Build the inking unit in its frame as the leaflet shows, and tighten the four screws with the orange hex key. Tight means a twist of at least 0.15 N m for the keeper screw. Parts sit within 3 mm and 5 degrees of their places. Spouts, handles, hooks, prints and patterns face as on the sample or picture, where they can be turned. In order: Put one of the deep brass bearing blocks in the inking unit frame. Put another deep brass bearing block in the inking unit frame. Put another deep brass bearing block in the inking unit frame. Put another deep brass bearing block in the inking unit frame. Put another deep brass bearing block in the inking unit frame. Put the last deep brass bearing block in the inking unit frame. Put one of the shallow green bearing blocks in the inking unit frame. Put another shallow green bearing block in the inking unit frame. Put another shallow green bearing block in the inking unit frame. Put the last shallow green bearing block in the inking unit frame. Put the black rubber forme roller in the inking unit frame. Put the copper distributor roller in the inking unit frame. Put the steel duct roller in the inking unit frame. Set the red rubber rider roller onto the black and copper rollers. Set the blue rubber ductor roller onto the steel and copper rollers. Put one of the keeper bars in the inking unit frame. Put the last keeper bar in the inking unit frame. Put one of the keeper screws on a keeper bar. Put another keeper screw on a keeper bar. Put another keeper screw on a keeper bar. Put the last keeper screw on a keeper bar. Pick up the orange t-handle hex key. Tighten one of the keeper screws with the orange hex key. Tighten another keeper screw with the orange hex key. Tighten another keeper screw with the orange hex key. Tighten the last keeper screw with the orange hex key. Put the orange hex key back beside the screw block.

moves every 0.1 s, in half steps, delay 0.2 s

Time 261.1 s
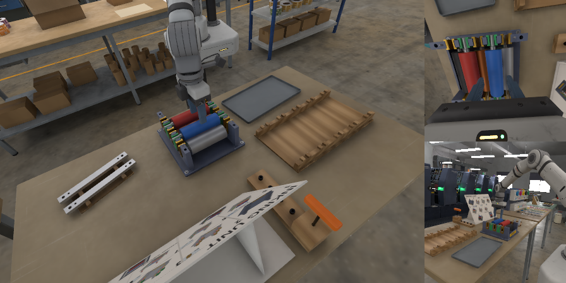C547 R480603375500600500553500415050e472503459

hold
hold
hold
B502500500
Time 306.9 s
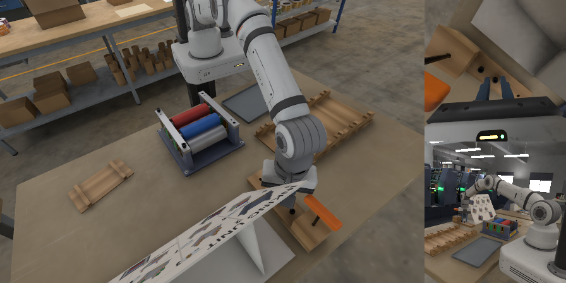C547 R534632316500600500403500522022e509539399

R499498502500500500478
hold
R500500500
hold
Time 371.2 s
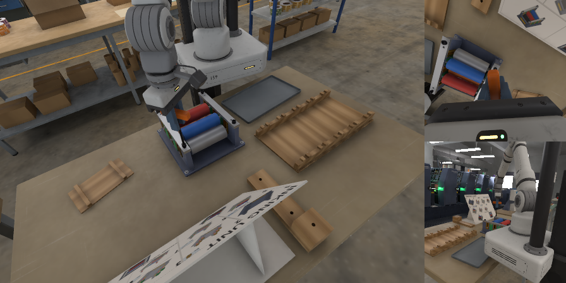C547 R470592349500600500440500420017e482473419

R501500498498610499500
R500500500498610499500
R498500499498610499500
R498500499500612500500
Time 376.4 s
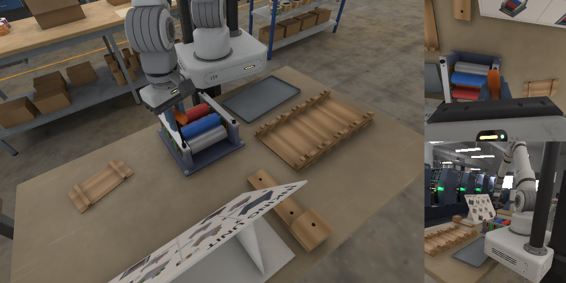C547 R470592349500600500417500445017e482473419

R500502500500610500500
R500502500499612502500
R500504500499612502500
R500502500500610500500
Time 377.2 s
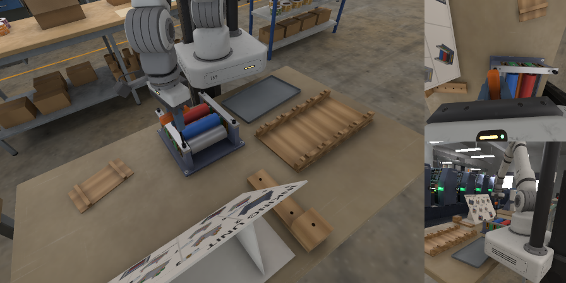C547 R470592349500600500453500588017e482473419

R500502500500612500500
R500502500499610502500
R500502500499610502500
R500502500500610500500
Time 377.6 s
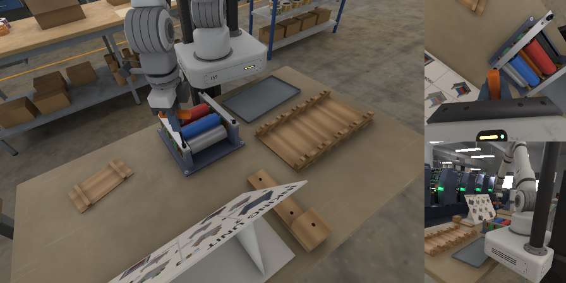C547 R470592349500600500534500594017e482473419

R500502500500610500500
R502502501500608500500
R502502501499600502500
R500502500500562500500
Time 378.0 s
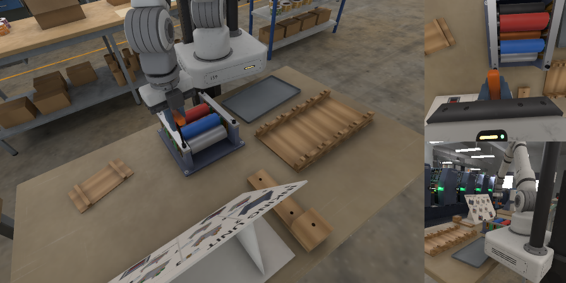C547 R470593349500600500592500539017e482473419

R500502500
hold
R500502500500500500500
hold
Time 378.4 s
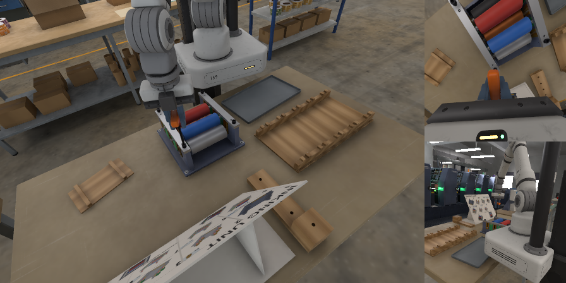C547 R470593349500600500599500512017e482473419

R500500500
R500494500
R500488500500492500500
R500486500500454500500
R500494500500412500500
R500500500500394500500
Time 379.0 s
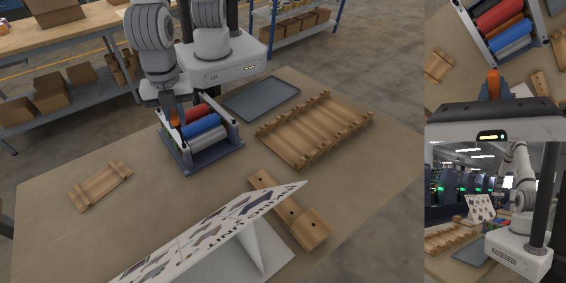C547 R470591349500600500597500526017e482472420

R500500500500390500500
R500498500500390500500
R500500500501390498500
R500500500501390498500
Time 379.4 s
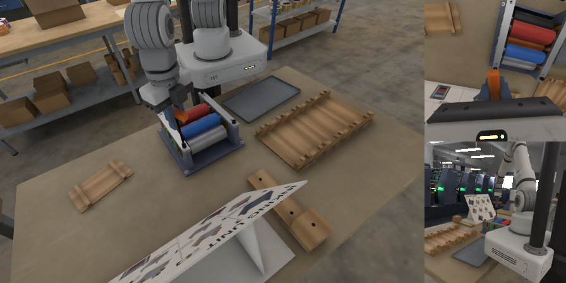C547 R470591349500600500547500588017e482472420

R498500499501390498500
R500498500500390500500
R500500500500390500500
R500500500500390500500
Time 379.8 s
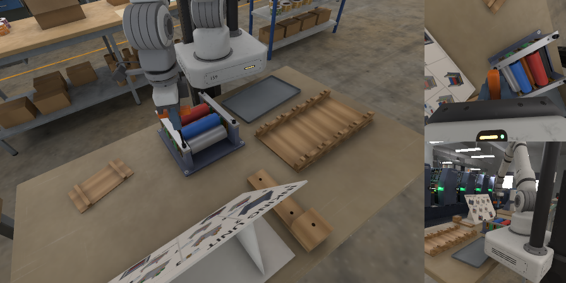C547 R470591349500600500467500594017e482472420

R500500500501390498500
R500498500501388498500
R500498500500388500500
R502500501500390500500
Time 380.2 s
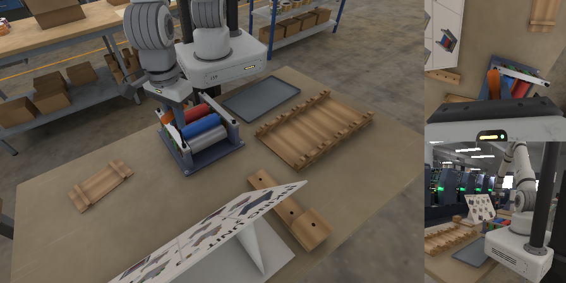C547 R470591349500600500408500538017e482472419

R502500501500390500500
R500500500501390498500
R500500500501390498500
R500500500500390500500
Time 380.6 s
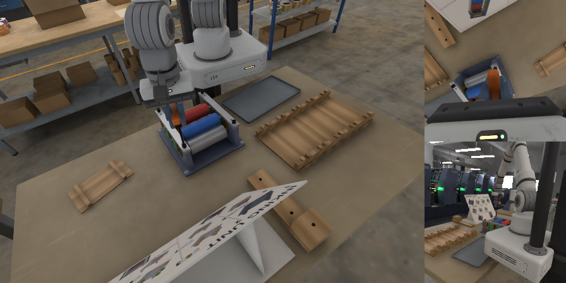C547 R470591349500600500410500457017e482472420

R502500501500394500500
R502504501500420500500
R500508500500452500500
R498506499500492500500
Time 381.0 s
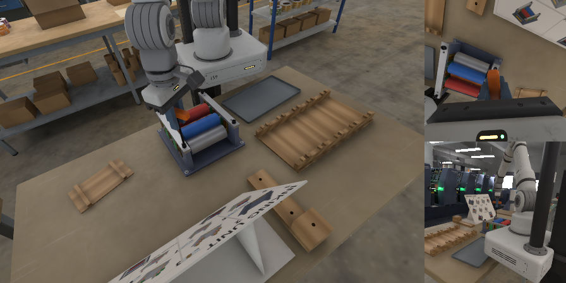C547 R471591349500600500462500408017e482472419

R500504500498530499500
R500500500498568499500
R500500500500596500500
R501500498500608500500
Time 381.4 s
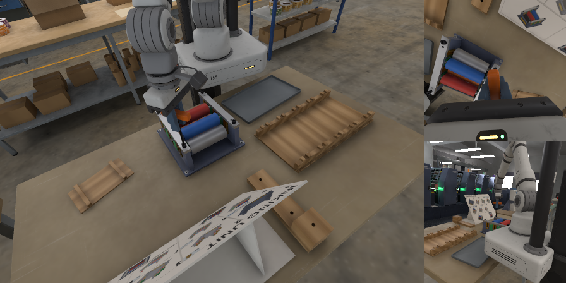C547 R470592349500600500446500416017e482473419

R500500500500610500500
R500500500500610500500
R500500500500612500500
R500500500500612500500
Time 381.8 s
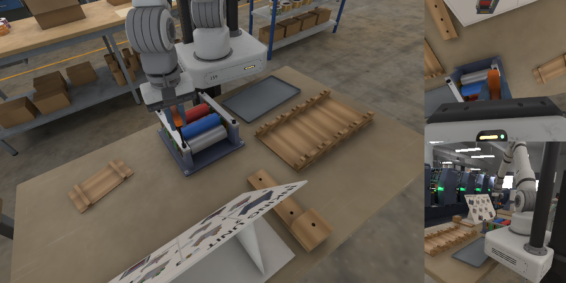C547 R470592349500600500402500483017e482473419

R500500500500610500500
R500500500500610500500
R500500500499610502500
R500500500499610502500
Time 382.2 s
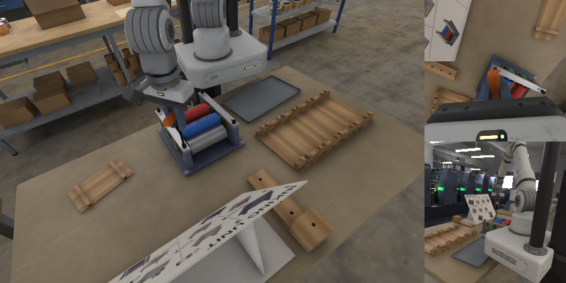C547 R470592349500600501421500562017e482473418

R500500500500612500500
R500500500498612499500
R500500500497610501500
R500500500499610502500
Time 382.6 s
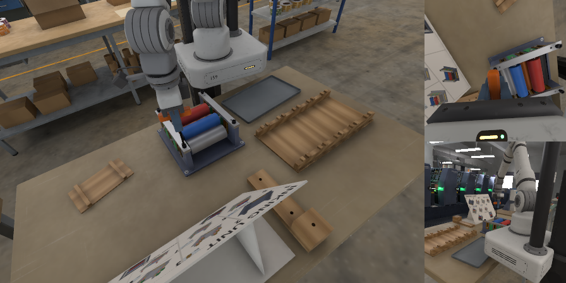C547 R470592349500600500493500600017e482473419

R500500500500610500500
R500500500500610500500
R500500500499610502500
R502500501499608502500
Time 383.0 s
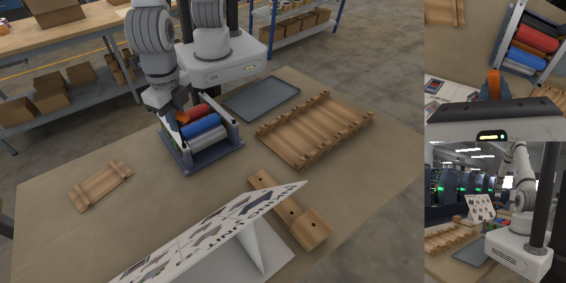C547 R470593349500600500569500572017e482473419

R500500500499600502500
R500500500500562500500
hold
hold
